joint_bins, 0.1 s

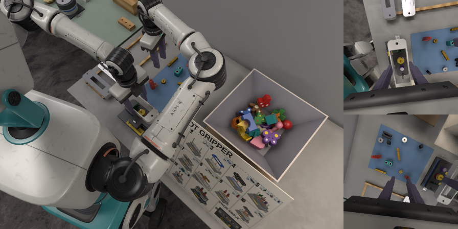R joints 102 19 -101 76 -78 86 -28, 529 -85 168, 0 0 -100, -99 11 0, 42. L joints 108 -2 -103 100 -73 74 -14, 325 -76 145, 0 1 -100, 93 -36 -1, 57. Torso joints 364. Base. Camera 17 -390 900, 37 21 -90, 36 -93 -7

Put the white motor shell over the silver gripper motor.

128 128 128 128 128 128 128 83 128 128 128 129 128 128 128 94 128 128 128 128
